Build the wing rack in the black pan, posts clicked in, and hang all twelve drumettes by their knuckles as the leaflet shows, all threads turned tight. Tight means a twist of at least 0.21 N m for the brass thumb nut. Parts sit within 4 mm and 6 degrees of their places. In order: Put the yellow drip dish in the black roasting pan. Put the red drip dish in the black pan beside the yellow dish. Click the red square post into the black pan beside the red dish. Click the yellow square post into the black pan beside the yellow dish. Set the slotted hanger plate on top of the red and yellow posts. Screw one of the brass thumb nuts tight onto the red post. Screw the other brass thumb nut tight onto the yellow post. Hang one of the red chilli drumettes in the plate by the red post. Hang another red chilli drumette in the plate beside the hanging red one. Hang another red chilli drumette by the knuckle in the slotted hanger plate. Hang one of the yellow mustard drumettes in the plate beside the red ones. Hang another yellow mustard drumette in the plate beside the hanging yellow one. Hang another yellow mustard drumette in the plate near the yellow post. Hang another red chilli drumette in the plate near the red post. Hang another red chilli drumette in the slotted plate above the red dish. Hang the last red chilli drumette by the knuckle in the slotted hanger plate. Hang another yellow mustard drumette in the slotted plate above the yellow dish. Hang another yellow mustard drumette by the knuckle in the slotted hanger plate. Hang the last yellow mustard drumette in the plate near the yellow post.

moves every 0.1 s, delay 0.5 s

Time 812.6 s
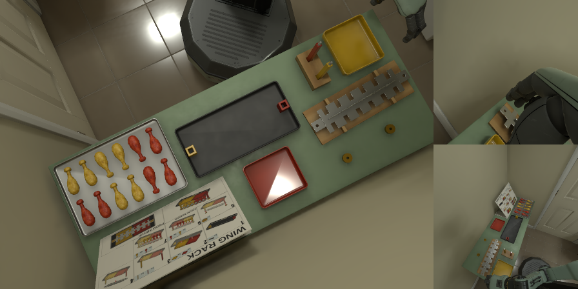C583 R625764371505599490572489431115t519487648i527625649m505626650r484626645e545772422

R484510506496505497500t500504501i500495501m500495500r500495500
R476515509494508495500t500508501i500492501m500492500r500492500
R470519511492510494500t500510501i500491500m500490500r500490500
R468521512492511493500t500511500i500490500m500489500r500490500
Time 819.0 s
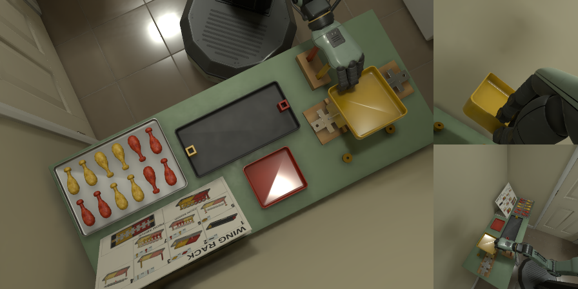C583 R585752321533582453536443426000t521546649i531562651m505563649r484565645e522777427

R440516492504501504500t504530486i495479490m501495497
R441517494504501504500
R442519496504500504500
R442520497504500504500
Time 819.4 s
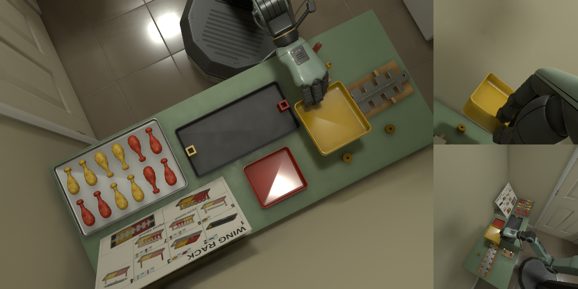C583 R562754312530585456538447424000t522546649i531562651m505563649r484565645e519776423

R442520498504501505500
R442521499504501505500
R445520499504500504500
R450519500504500504500
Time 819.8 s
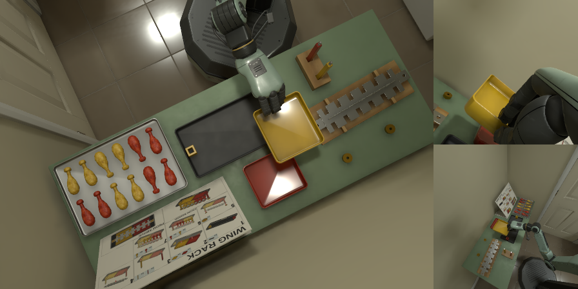C583 R535761308526589462540454421000t520547648i526564651m506564649r484564645e515776419

R462515501503500504500
R476509501
R489503500
R497500500500501501500
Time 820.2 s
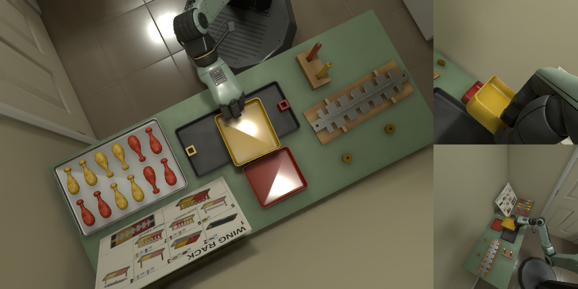C583 R509770307520592468543462418000t520547648i524564651m506564649r484564644e508775415

R500499501
hold
hold
hold
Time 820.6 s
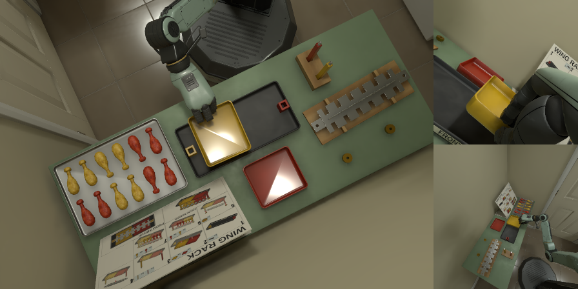C583 R492777307516595472545468417000t520547648i524564651m506564649r484564644e503773412

R501499500
hold
hold
hold
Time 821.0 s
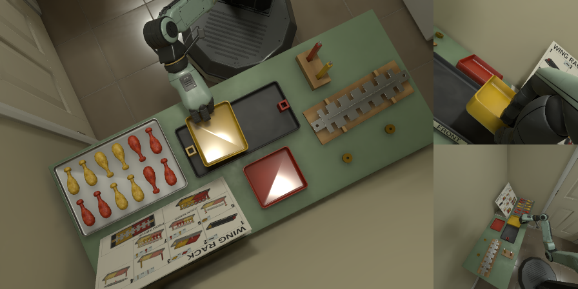C583 R491778308515595473545469416000t520547648i524564651m506564649r484564644e503773412

R501507499500498502500t506528488m500495498r500499500
R501516497501497503500
R499518495501497503500
R497516495500498503500
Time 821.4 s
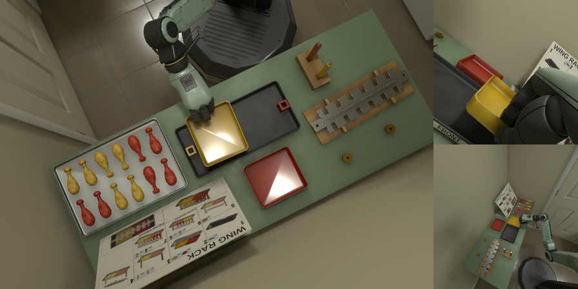C583 R491778308515595473545469416000t520547648i524564651m506564649r484564644e503773412

R497513496498499501500
R498510499497500499500
R499505500
R499501500
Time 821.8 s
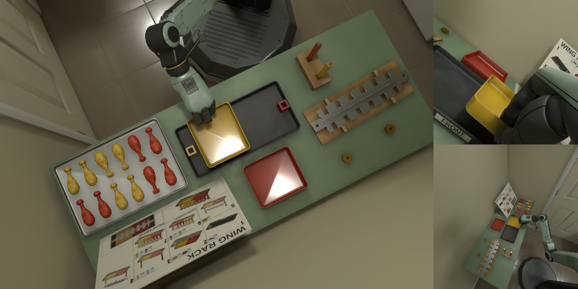C583 R491783307513596475548472417000t520547648i524564651m506564649r484565645e503773411

hold
hold
Rt500499500i501498499m500506500r500506500
Rt500499500i499506501m501506500r501506500
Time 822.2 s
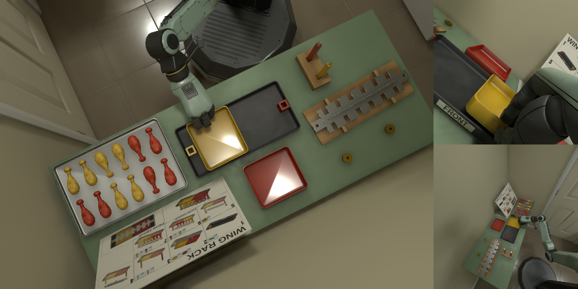C583 R490788305512596473550471418000t520547648i524564651m506564649r484565645e503773412

Rt500501500i498506501m501506500r502506499
Ri497506500m501506499r501506499
R500501500i498506501m500507500r499507500
Rt500501500i500506501m499508501r498508501
Ri501505501
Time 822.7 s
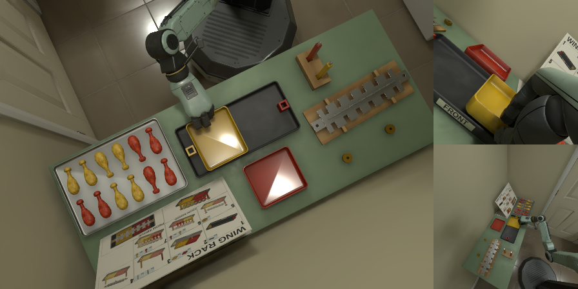C583 R490789305512596473549471418000t519547648i525564651m506565649r484566645e503774412

Ri501503500
hold
hold
hold
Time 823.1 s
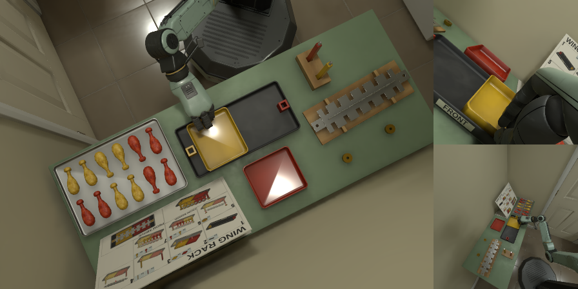C583 R490788305512595473549470418007t520547648i522572651m507574648r485575644e504774412

Rt500490500i504497498m500495500r500495500
R501499500t500485500i504500498m500498500r500498500
Rt500485500i503505498m500503500r500503500
R500498500t500492500
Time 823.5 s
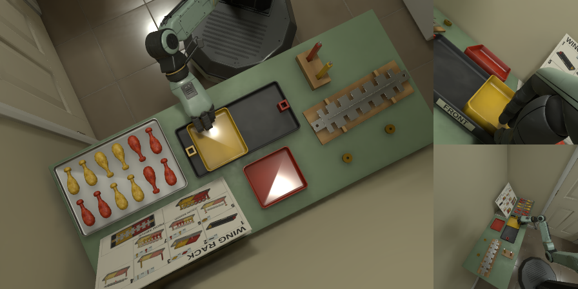C583 R490788305512595473549470418012t520547648i523577652m506579650r483580645e503774412

R500489500
R501480499
R505474496501504500500
R512475491503509500500
R522481484504514500500
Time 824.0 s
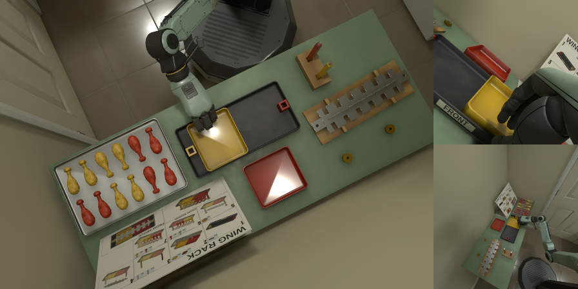C583 R490788305512595473549470418024t520534648i527577650m506577650r483578645e504774412

R530489478504519500500
R535493474503522500500
R537493472503523500500
R538493470502523500500
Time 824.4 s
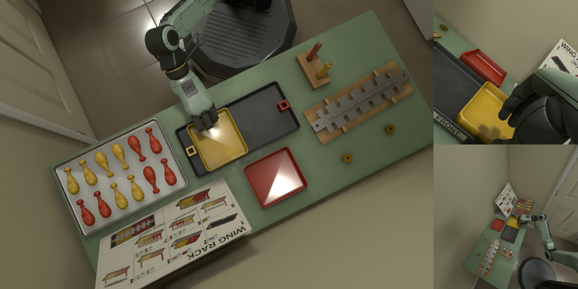C583 R491781304511596473547471417030t519531648i527581650m506581650r483582645e503773410

R538494468501523501500
R540495466501523502500
R542494464500523502500
R543494463499522502500
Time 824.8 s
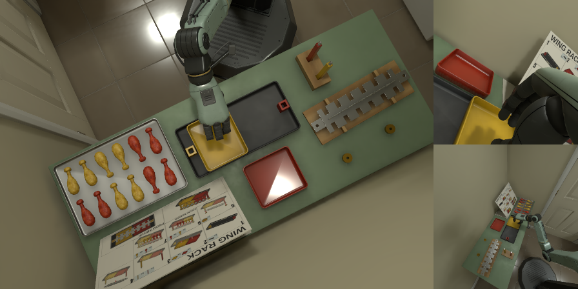C583 R502775296505597477523477406031t519531648i527581650m506581650r483582645e508772406

R543495463499522503500
R540498467498521503500
R537500473497520503500
R533503479497519503500
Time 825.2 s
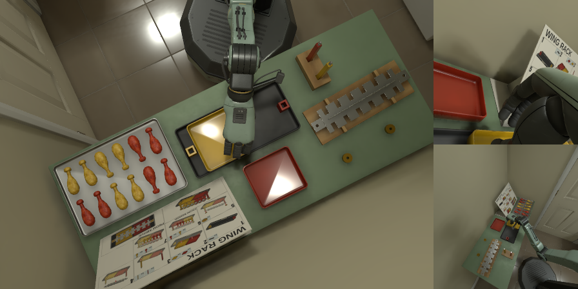C583 R519772282496598480489480403031t519531648i527581650m506581650r483582645e518769395

R530506486497519503500
R528508492496518504500
R526511498495518504500
R524513504494518504500
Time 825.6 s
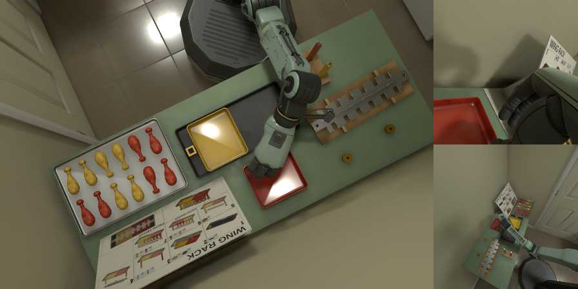C583 R536770266486597482458478412031t519531648i527581650m506581650r483582645e533759380

R521516510494517504500
R518518514494516504500
R513516514495513503500
R508511511496509502500
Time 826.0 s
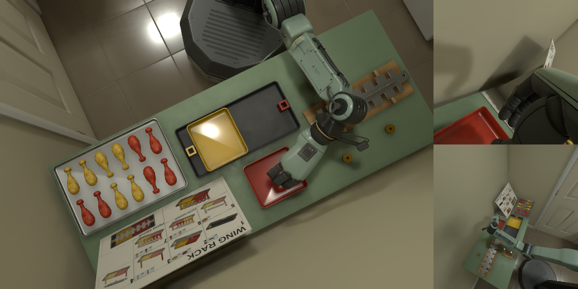C583 R550772260476596483436471429031t519531648i527581650m506581650r483582645e546748371

R503506507498505501500
R500502503
hold
hold
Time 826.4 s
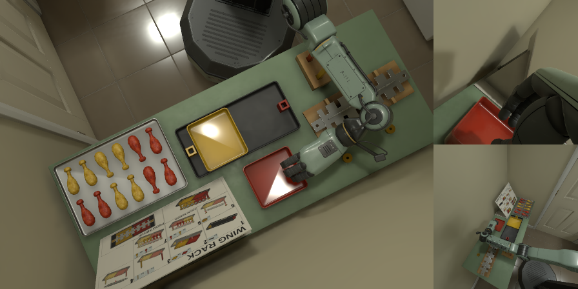C583 R559779263465592481422461451031t519531648i527581650m506581650r483582645e557739367

R500507500t500502500i500499500m500497500r500498500
R500516500t500505500i500496500m500495500r500495500
R500522500m500495500
R501523500t500504500i500496500m500495500r500495500
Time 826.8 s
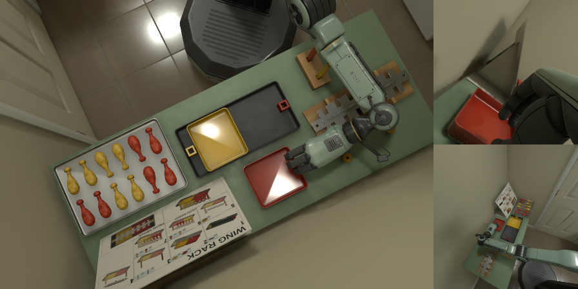C583 R561782267462590481419457460031t519531648i527581650m506581650r483582645e560736367

R501519501500501499500t500503500i500496500m500495500r500495500
R500512501t500503500i500496500m500495500r500495500
R500506500t500503500i500496500m500495500r500495500
Rt500503500i500496500m500495500r500495500
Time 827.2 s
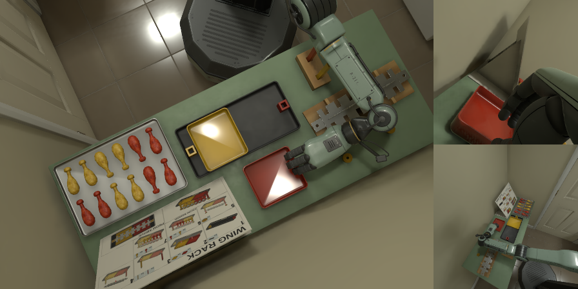C583 R561786267462590481419457460027t520533648i527579650m506578650r483580645e561736366

Rt500503501i500496501m500495500r500495500
Rt500503500i500496500m500499499r501500500
Rt500504501i500494500
Rt500504500i500493500r500502500
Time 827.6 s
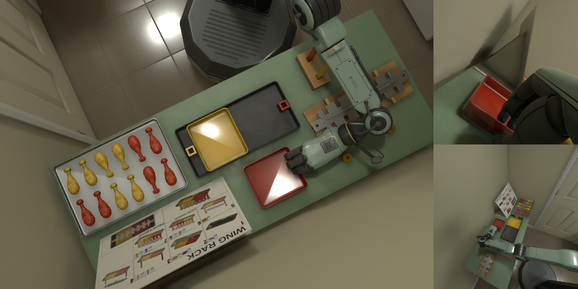C583 R561794267462591482418458461016t520538648i527574650m506572650r483573645e562732364

Rt500504500i500494500m500501500
Rt500501499i500497499
Rt501512496i500492496m500498499r500498499
R500499500t502523491i499486494m500494498r501497499
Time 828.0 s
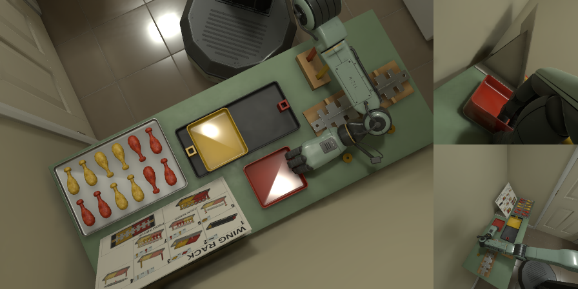C583 R561794267462591482418458461007t520542649i527569650m506567650r483569646e562732364

R500494500t503530487i499482492m500492497r501496499
R500487500
R500479500r500497499
R500474500t503527488r500496499
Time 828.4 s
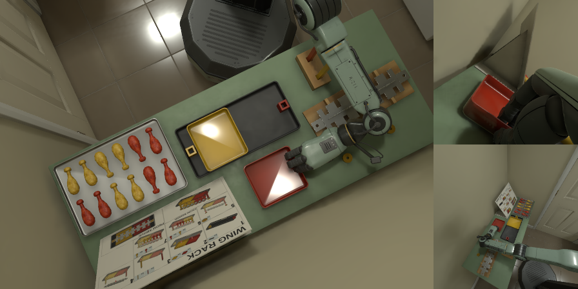C583 R561794267462591482418458461003t520545649i527565651m506569649r484571646e562732364

R500474500i497481492
R500481501
R500490500
hold
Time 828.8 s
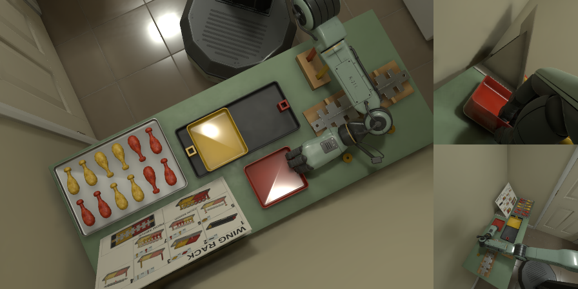C583 R561792267462591482418458461000t520548648i529565650m505567649r484569645e562733365

hold
hold
hold
hold
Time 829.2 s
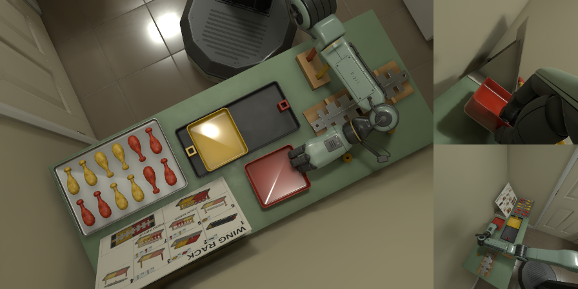C583 R561782267463591482418459460000t520548648i526566650m505566649r484568645e560736366

R499499501500500502500
hold
hold
R500498501
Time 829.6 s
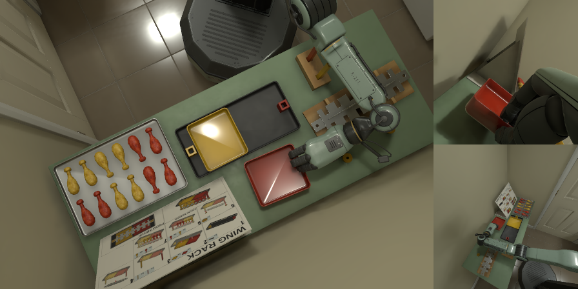C583 R561782267463591482418459460000t519548648i525566650m505566649r484567645e561736366

hold
R500497500
R499492499500498500500
R498485498500496499500
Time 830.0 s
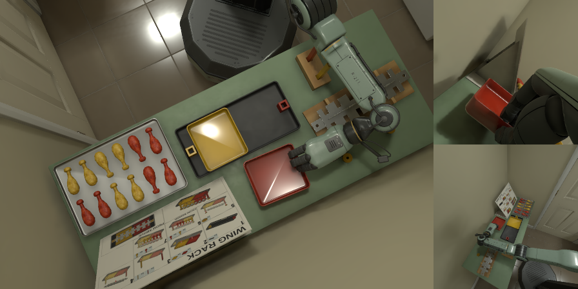C583 R561782267462591482418458460000t519548648i525566650m505566649r484567645e561736366

R496476498501493498500
R494468497502491497500
R492466499502490497500
R490466502502488497500
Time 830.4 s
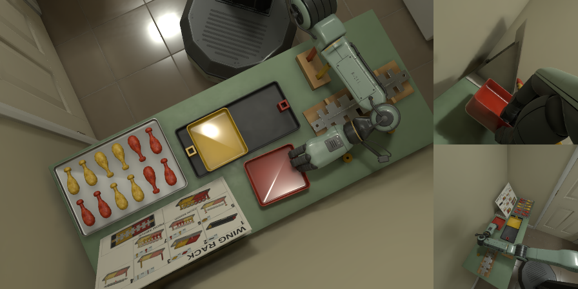C583 R561781267462591482418458460000t519548648i525566650m505566649r484567645e561736366

R489466503502487497500t504526489i501479491m501493496r500497499
R487468506502487497500
R485471511502486497500
R482473514502485497500t501526489i494483492m500494497r500496498
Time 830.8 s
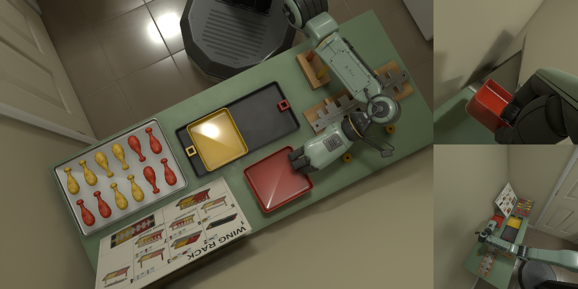C583 R559770265469593481422463450000t519548648i525566650m505566649r484567645e557741369

R480476519502484498500
R477480523502483498500
R475485527501483498500i499479491
R472490533501482498500
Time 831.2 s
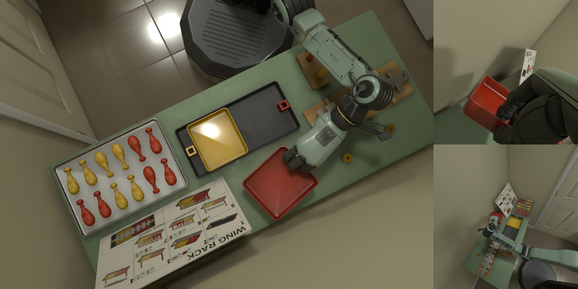C583 R554756267478595479432470434000t522548648i533564650m506566649r484568645e551747372

R470495538501481498500
R467500543501480498500
R466505547501478499500
R467511550500477499500
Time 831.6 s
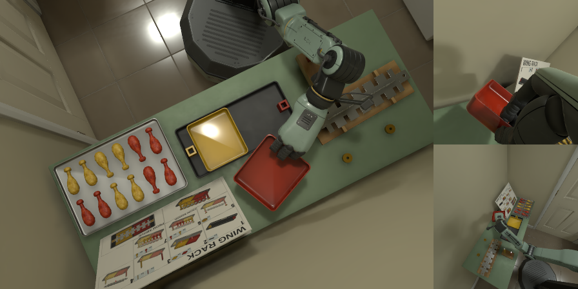C583 R546747276488597478450475417000t520549648i525566650m506566649r483566644e542754376

R470515551500478500500
R474519550500478500500
R477523549500478500500
R480528548500479501500
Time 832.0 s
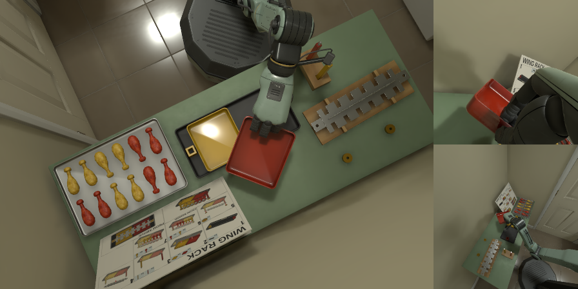C583 R532746294498597478476478406000t519549648i525566650m506566649r483566644e528764386

R483532548499479502500
R487533545499480502500
R490532541499482501500
R494526530500487501500
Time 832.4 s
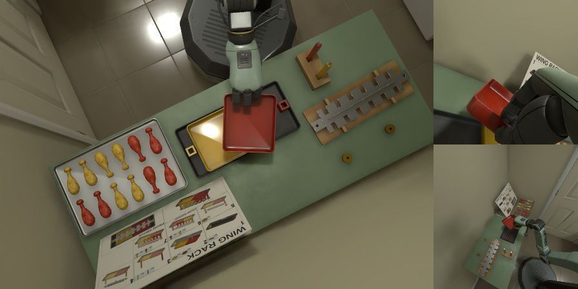C583 R520753316506597478509477403000t519549648i525566650m506566649r483566644e515773405

R497519519500491501500
R498511510
hold
hold
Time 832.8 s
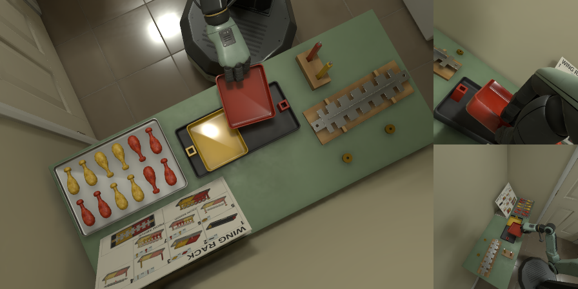C583 R514767336509597478539476411000t519549648i525566650m506566649r483566644e515777429

R500499500500500499500
hold
R500503500500499499500
R500511499500498499500
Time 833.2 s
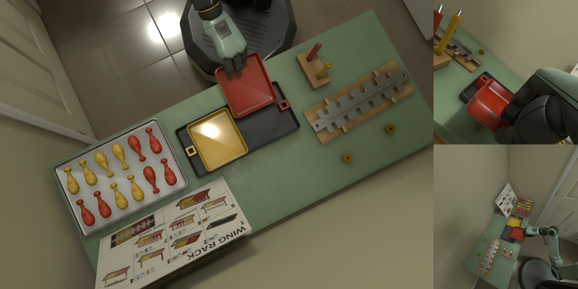C583 R512774343510597479550476416000t519549648i525566650m506566649r483566644e519777439

R499516499501498499500
R498516498501501499500t503524490i501478490m500493496r500499500
R499512496499503499500
R503508492497503498500
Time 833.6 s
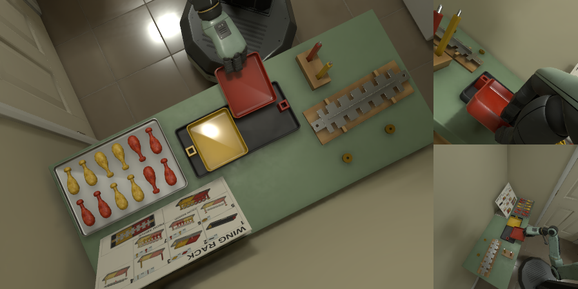C583 R512774343511597479550477416000t519549648i525566650m506566649r483566644e518777438

R506505487496502498500
R507504484496500499500r501497499
R508504482496499499500
R509504480496499498500
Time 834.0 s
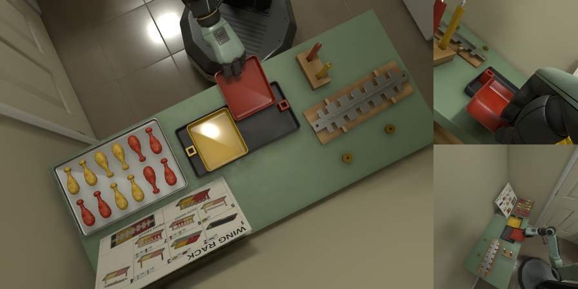C583 R512781343512597481550478416000t519548648i525566650m505566648r483566645e519777440

R510504479496499498500
R511503479496499498500
R510503479496499498500
R509503481496499498500
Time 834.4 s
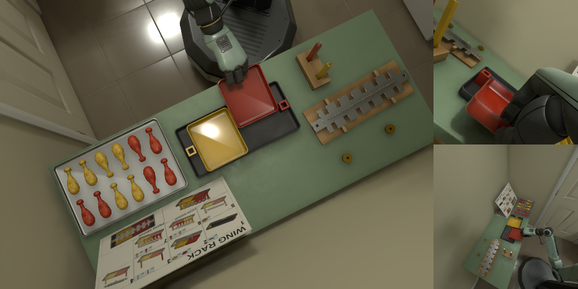C583 R514784336514596477548473417000t519548648i525565650m505566648r484566645e520777441

R507504486496499498500
R504506493495499498500
R501506498
R500503500
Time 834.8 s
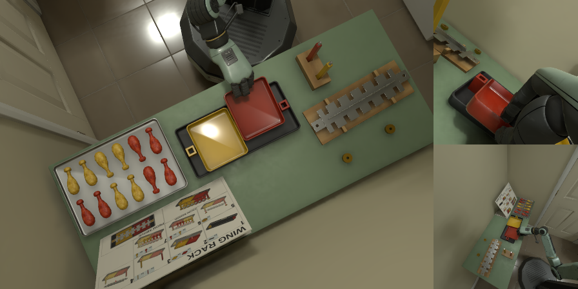C583 R519786327517595474549469419000t519548648i525565650m505565648r484566645e518777438

R500500500498500499500
hold
hold
Rt500499500i499506501m500506500r501506499
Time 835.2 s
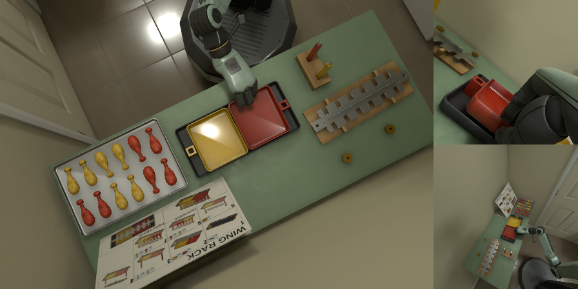C583 R522788321519593469549464421000t519548648i525565650m505565648r484566645e517777436

Rt500501500m501506500r502506499
Rt501500500i498506500m501506499r502506499
R500500501500500500500t500501500i498506500m501506499r501507500
R500501500i499506500m500507499r499508501
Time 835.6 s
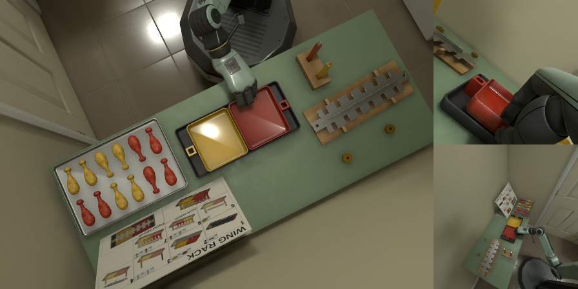C583 R522789321520593468549462421000t519548648i525565650m505565648r484566645e518777437

Ri501506500m499508501r498508501
Ri501504500m499505501r498504501
hold
hold
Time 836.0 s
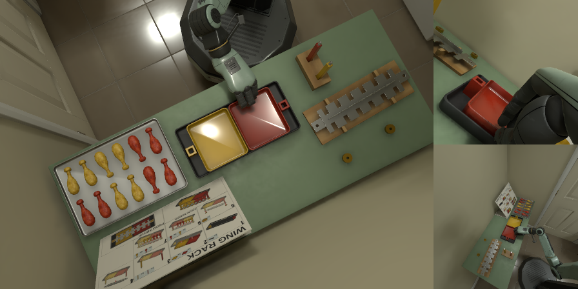C583 R522789321520592468549462422005t519547648i523572651m506572648r486572644e518777437

R500500500t500489501i504496499m500495502r500495500
Rt500483500i504499499m500498502r500499500
R500499500t500483500i503503499m500501501r500502500
R500498500t500492500
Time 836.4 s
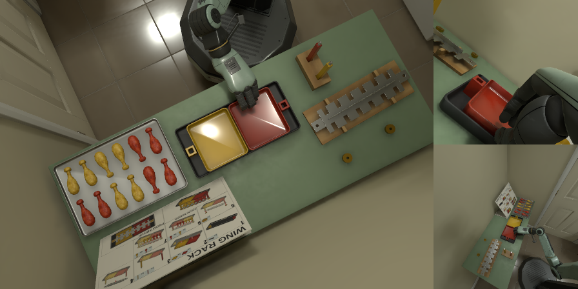C583 R522789321520593468549462422013t519548648i523579651m505580648r484580645e518777437

R500491500i500503500
R501483500t500501500m500501500
R503478502501498501500
R506478504501496502500
R512488509500493504500
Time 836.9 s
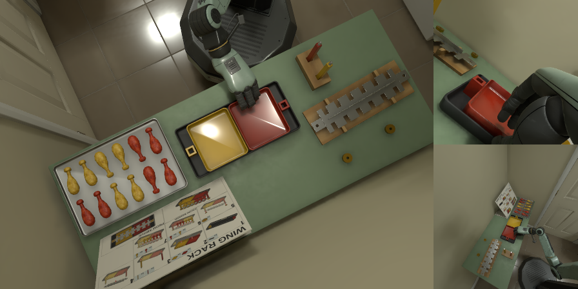C583 R522789321520593468549462422026t519533648i527578650m505578650r484579645e518777437

R519501514501489505500
R525508518501485506500
R528510520501483507500
R523509517501485506500
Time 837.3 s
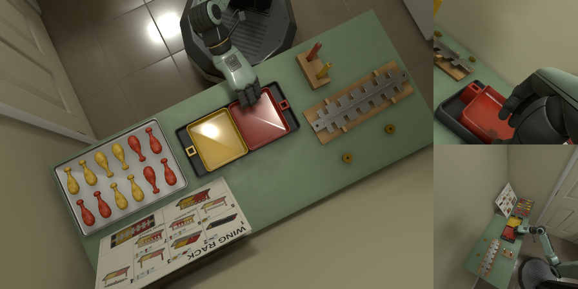C583 R522782322520593468550463422030t519531649i527581650m505580650r484581645e517777434

R516506512501490504500
R508503506501495501500
R502501502501498500500
hold
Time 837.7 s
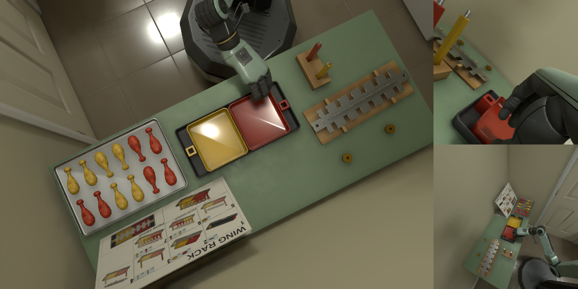C583 R530781328517594472565468431030t519531648i527581650m505581650r484581645e517777434

hold
hold
hold
Rt500499501i500502501
